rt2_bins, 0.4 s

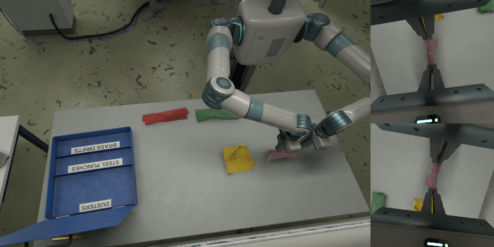R 612 -14 1033, 0 9 -100, 100 1 0, 4. L 612 90 1034, 0 -9 -100, -100 -1 0, 7. Base. Camera 943 -543 2045, -45 8 -89, 11 99 4

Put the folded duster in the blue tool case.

0 132 114 147 127 119 129 243 131 113 147 128 118 129 246 128 128 128
